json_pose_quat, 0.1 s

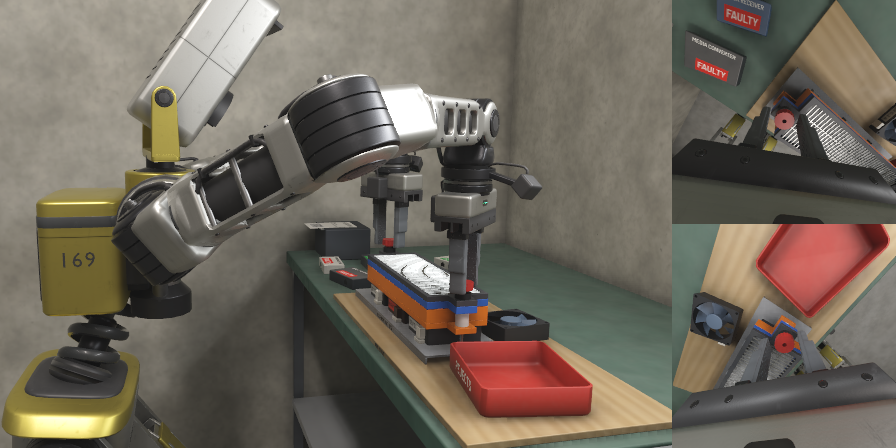R 438 -225 985, 0 0 -100, -67 -74 -1, 38. L 431 90 985, -1 0 -100, 47 -88 0, 38. Base. Camera 89 -1013 1195, 21 96 -16, 98 -21 1
{"right": {"position": [0.438, -0.225, 0.985], "rotation": [0.002, -0.932, 0.362, -0.002], "gripper": 0.038}, "left": {"position": [0.431, 0.090, 0.985], "rotation": [0.000, -0.970, -0.242, 0.003], "gripper": 0.038}, "base": [0.000, 0.000, 0.000]}

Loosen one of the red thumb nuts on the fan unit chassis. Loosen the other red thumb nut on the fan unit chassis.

{"right": {"position": [0.438, -0.225, 0.986], "rotation": [0.002, -0.809, 0.587, -0.002]}, "left": {"rotation": [-0.001, -1.000, 0.017, -0.001]}}
